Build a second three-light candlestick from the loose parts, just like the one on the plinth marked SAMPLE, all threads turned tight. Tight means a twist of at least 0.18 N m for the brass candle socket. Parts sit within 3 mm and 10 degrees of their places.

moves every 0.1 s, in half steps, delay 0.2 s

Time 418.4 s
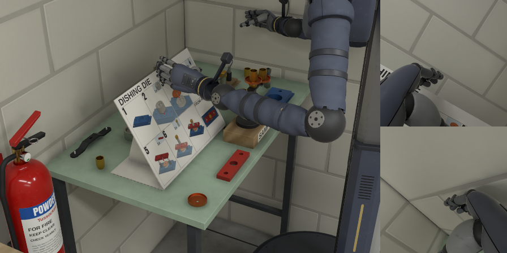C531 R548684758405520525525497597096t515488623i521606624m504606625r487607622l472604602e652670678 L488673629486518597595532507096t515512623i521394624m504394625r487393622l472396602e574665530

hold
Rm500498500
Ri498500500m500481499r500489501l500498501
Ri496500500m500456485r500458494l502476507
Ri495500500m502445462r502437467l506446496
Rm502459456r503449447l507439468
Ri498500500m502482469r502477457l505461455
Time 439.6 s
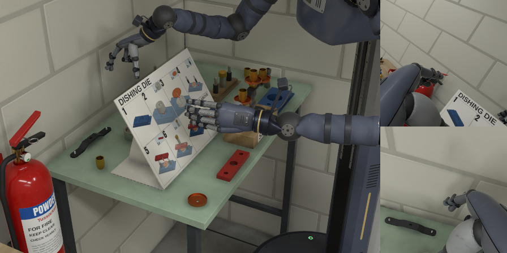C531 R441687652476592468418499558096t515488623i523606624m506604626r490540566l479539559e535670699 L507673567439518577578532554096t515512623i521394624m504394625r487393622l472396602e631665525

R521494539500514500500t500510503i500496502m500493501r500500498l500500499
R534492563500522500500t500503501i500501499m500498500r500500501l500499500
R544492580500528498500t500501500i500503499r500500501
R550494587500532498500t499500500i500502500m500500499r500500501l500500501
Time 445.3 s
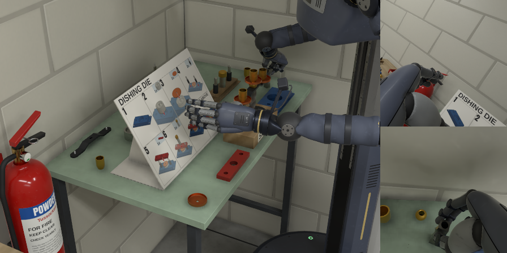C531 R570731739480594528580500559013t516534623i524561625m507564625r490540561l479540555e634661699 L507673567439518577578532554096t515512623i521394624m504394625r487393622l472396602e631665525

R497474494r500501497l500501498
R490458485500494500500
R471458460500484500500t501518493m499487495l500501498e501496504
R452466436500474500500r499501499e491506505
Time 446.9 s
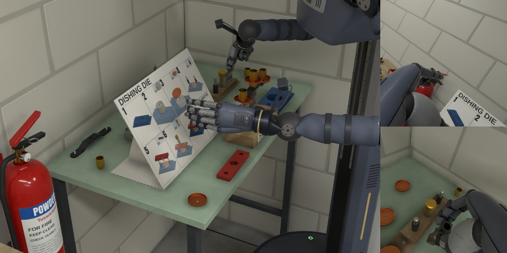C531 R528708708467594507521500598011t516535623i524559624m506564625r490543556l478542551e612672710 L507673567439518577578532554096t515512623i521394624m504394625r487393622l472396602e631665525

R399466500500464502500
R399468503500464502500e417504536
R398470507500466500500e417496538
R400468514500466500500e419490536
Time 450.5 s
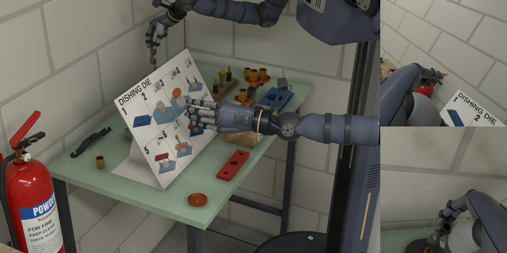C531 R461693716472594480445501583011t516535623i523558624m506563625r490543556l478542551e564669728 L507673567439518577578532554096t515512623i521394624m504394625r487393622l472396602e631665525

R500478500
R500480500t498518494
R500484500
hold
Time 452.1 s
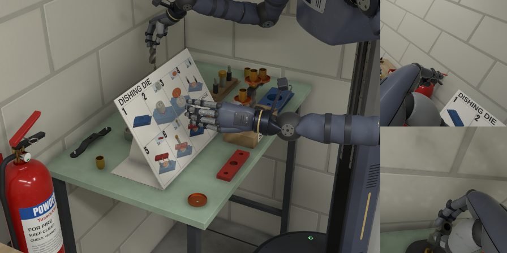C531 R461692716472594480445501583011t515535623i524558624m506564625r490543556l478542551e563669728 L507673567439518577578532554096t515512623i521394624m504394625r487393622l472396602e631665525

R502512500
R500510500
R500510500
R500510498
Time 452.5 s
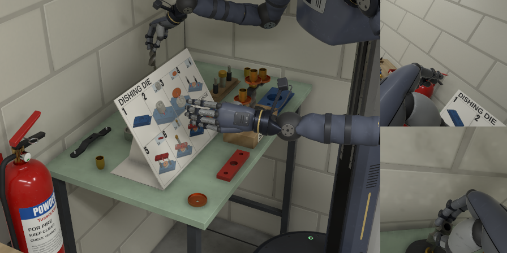C531 R461695716471593480445500583011t515535623i524558624m506564625r490543556l478542551e565670727 L507673567439518577578532554096t515512623i521394624m504394625r487393622l472396602e631665525

R500510498t500518493i499497499m499486493
R500510500
R502510500
R502510500
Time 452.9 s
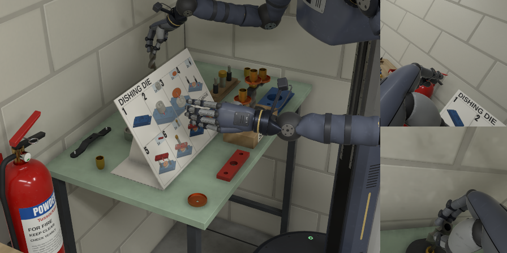C531 R460697716471593480445501583011t515535623i524558624m506564625r490543556l478542551e565670726 L507673567439518577578532554096t515512623i521394624m504394625r487393622l472396602e631665525

R500510500
R500506502
hold
hold
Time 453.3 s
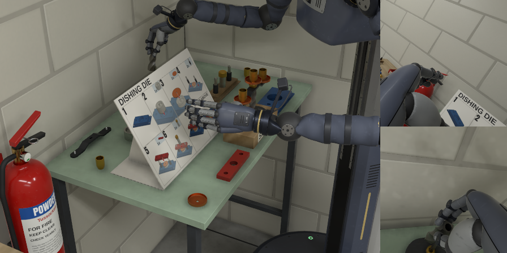C531 R460700716471593480445501583010t515535623i524558624m505564625r490543556l478542551e566671726 L507673567439518577578532554096t515512623i521394624m504394625r487393622l472396602e631665525

hold
R502516500e502500502
R500534500498500500500e504502499
R500542500
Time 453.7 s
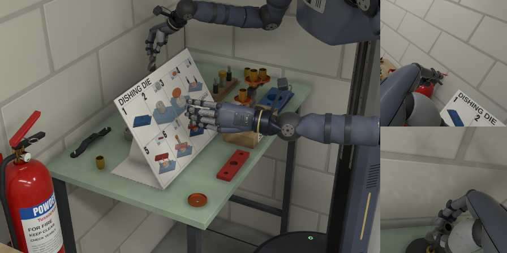C531 R460700716471593480445501583010t515535623i524558624m505564625r490543556l478542551e566671726 L507673567439518577578532554096t515512623i521394624m504394625r487393622l472396602e631665525

R502542500
R506546501
R506546503498502498500t496516494i499495499
R505542505
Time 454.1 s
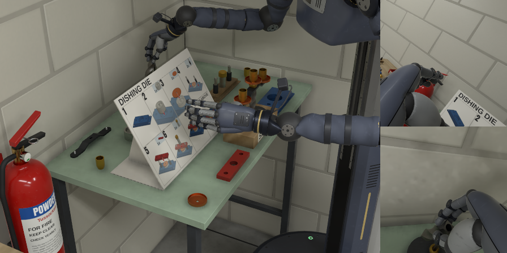C531 R460707716470593479444501583010t518536623i524559624m505563624r490543556l478542551e567672725 L507673567439518577578532554096t515512623i521394624m504394625r487393622l472396602e631665525

R505542505
R504538502
R504530500t495517493m501487495
R504524500
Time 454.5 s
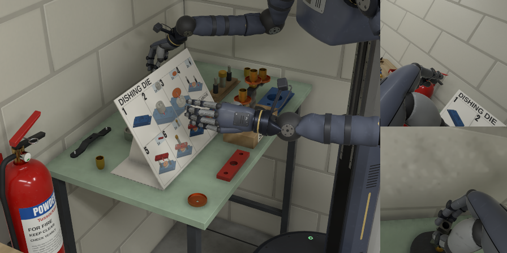C531 R460717716471593478445502583010t517535623i524558625m505563624r490543556l478542551e568674722 L507673567439518577578532554096t515512623i521394624m504394625r487393622l472396602e631665525

R504520502
hold
hold
hold
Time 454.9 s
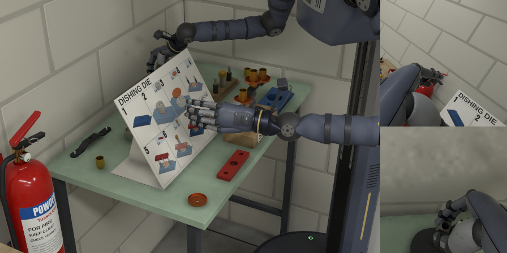C531 R460722716471593478445502583011t515534623i524558625m507563624r490543556l478542551e568675720 L507673567439518577578532554096t515512623i521394624m504394625r487393622l472396602e631665525

hold
R507502505
R511502509500500502500
R513502512e515494512
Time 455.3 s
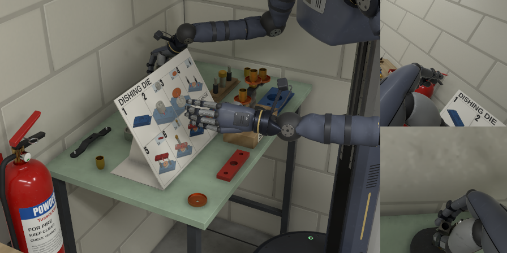C531 R460722716471593478445502584011t515534623i524558625m507563624r490543556l478542551e568675720 L507673567439518577578532554096t515512623i521394624m504394625r487393622l472396602e631665525

R515502512502500502500
R515502510502500502500
R515502510502500502500
R511504507t499519493m499487495
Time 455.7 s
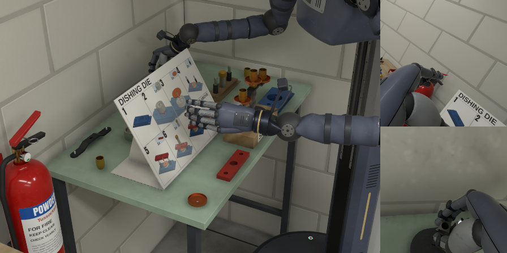C531 R462722717469593479445501583011t515534623i524558625m507563624r490543556l478542551e570674722 L507673567439518577578532554096t515512623i521394624m504394625r487393622l472396602e631665525

hold
hold
R505502505
R509502507500500500500
R513504512
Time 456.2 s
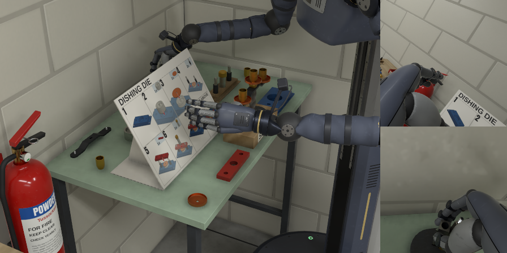C531 R463722718468592479445500583011t515534623i524558625m507564624r490543556l478542551e572674722 L507673567439518577578532554096t515512623i521394624m504394625r487393622l472396602e631665525

R515504512500502502500t499518494
R517504512
R515504512
R513504512500500500500
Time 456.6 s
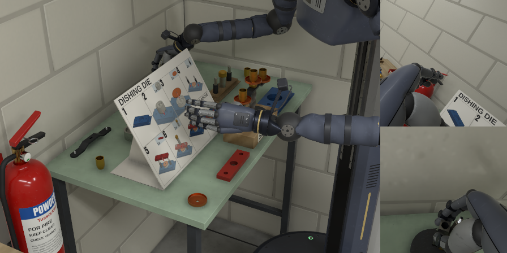C531 R465722719467592479445499583011t515534624i524558625m507564624r490543556l478542551e574674723 L507673567439518577578532554096t515512623i521394624m504394625r487393622l472396602e631665525

R511504509t499517494i499496498m499488495
Rt499516494i499497498
R505504505
hold
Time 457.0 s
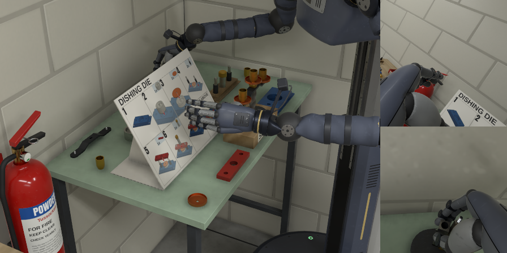C531 R466722720466592479445499583012t515534624i524559625m507564624r490543556l478542551e576673723 L507673567439518577578532554096t515512623i521394624m504394625r487393622l472396602e631665525

Rt499518493i498494498m499487494
R506494503
R506482503m499487495
R503474504
R502470502
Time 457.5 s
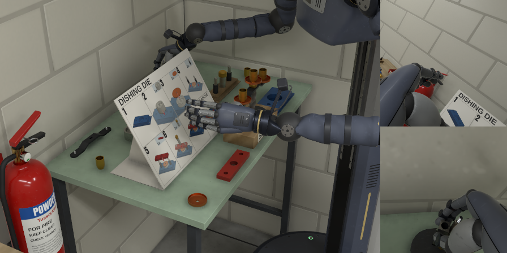C531 R466722720467592479445499583012t515534624i523559624m507563624r490543556l478542551e576673724 L507673567439518577578532554096t515512623i521394624m504394625r487393622l472396602e631665525

R504470502
R502470502e500490516
R501470504
R501470504
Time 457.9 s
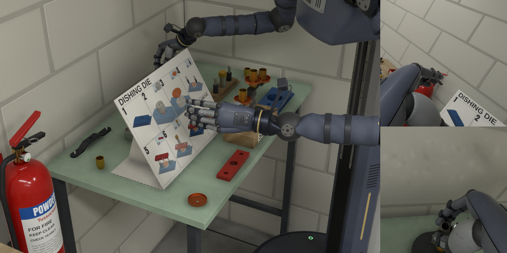C531 R467716720467592479445499583012t515534624i523558624m507563625r490543556l478542551e577672725 L507673567439518577578532554096t515512623i521394624m504394625r487393622l472396602e631665525

R504472502
R502472500
R502472500
R500472500
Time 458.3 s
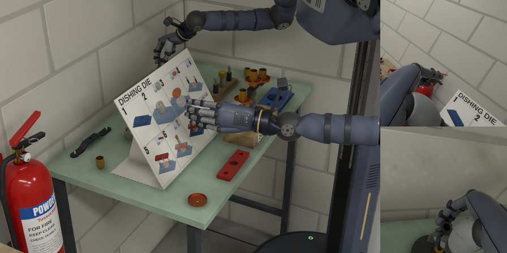C531 R467710721467592479445499584011t514534624i523558624m507564625r490543556l478542551e576671727 L507673567439518577578532554096t515512623i521394624m504394625r487393622l472396602e631665525

R500472500
R498472500t501519493i500496499m499486494
R500472500
R500472500
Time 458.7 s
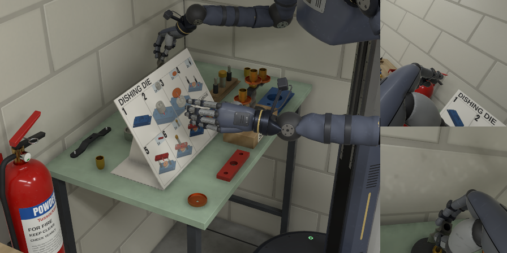C531 R467705721467592479445499584011t514534623i523558624m507564625r490543556l478542551e576670729 L507673567439518577578532554096t515512623i521394624m504394625r487393622l472396602e631665525

R500474500
R500474500t502518494i499497499
R500472498e495492511
R500472498e494490513
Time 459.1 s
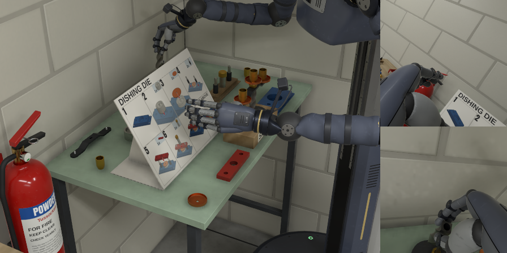C531 R467699721467592479445499584011t514534623i524558624m507564625r490543556l478542551e575669730 L507673567439518577578532554096t515512623i521394624m504394625r487393622l472396602e631665525

R502474500t501517494
R500472500
R500474500t501516494i499497499m499487494
R500474500i499498499
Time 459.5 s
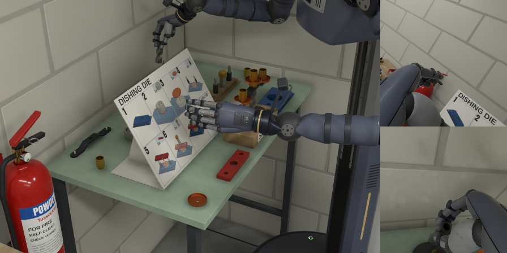C531 R467693721466592479445499584011t515534624i524558624m507564625r490543556l478542551e573667732 L507673567439518577578532554096t515512623i521394624m504394625r487393622l472396602e631665525

R500484500t501515494
R500494500i499497499
Rt501517494i499496499
Rt501518494i499495499m499486494
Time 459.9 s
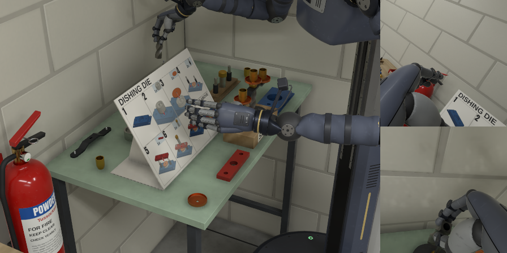C531 R467689721467592479445499584012t515534623i523559624m507564625r490543556l478542551e572667733 L507673567439518577578532554096t515512623i521394624m504394625r487393622l472396602e631665525

hold
R503502504507500495500t501519493
R507504509514500488500
R509506509516500484500t501518493i500496498
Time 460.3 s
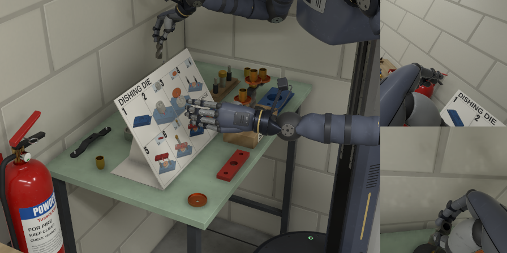C531 R467689721467592480445499583011t515534624i523558625m507563625r490543556l478542551e572667733 L507673567439518577578532554096t515512623i521394624m504394625r487393622l472396602e631665525

R509506507514500484500
R505504505509500491500t501517494i500497499m499487494
R502500502504500497500
Rt501518494i499496499m499486494
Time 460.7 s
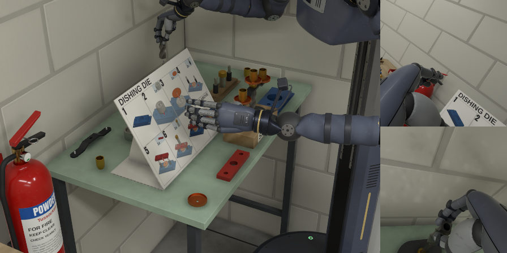C531 R469691723477597490445496583011t515534623i524558624m507564625r490543556l478542551e569665734 L507673567439518577578532554096t515512623i521394624m504394625r487393622l472396602e631665525

hold
hold
R502504500
R502508500t500516494i499497499m500487494
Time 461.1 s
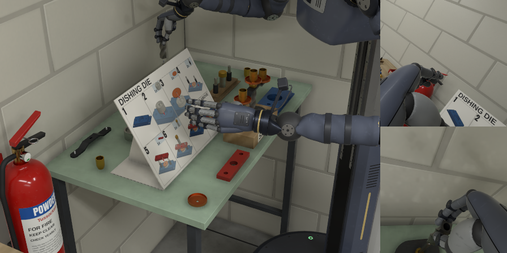C531 R469691723478597491445495583011t516535624i524558625m506563625r490543556l478542551e568665735 L507673567439518577578532554096t515512623i521394624m504394625r487393622l472396602e631665525

R502512498t500515494
R502512498
R500510500t500515495
R500510500t500517494
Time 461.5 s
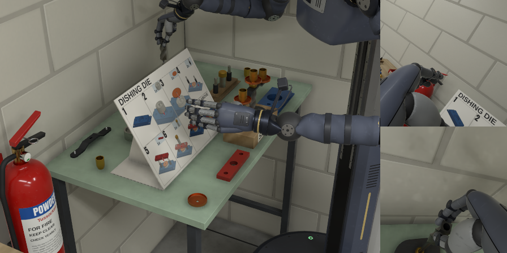C531 R469693723478597491445495583011t516534624i523558625m507563625r490543556l478542551e569665734 L507673567439518577578532554096t515512623i521394624m504394625r487393622l472396602e631665525

R500510500t500518494i499496499m499486494
R500510500t500518493
R500510500502500502500
R500510500t500517494m499487494
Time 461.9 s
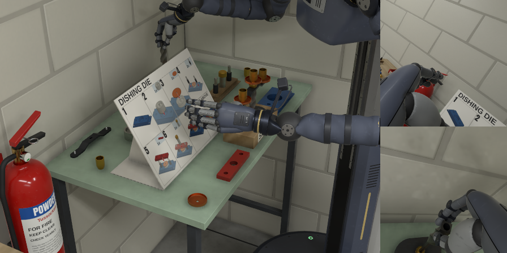C531 R469696723478597491445495583011t516534624i523558625m507563625r490543556l478542551e569666734 L507673567439518577578532554096t515512623i521394624m504394625r487393622l472396602e631665525

R502510500500500500500e501498504
R502510500
R500512500
R500510500t499516494i500497498
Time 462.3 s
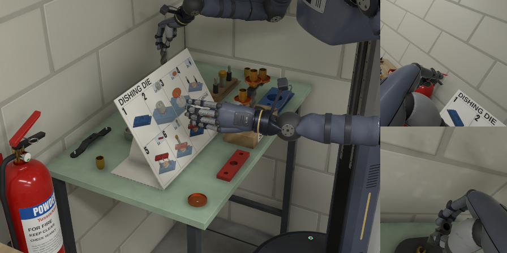C531 R469698723477597491445495583011t516534624i523559625m506564625r490543556l478542551e570666733 L507673567439518577578532554096t515512623i521394624m504394625r487393622l472396602e631665525

R500506498
hold
Rt500517494
Rt500518493i499496499m499486493
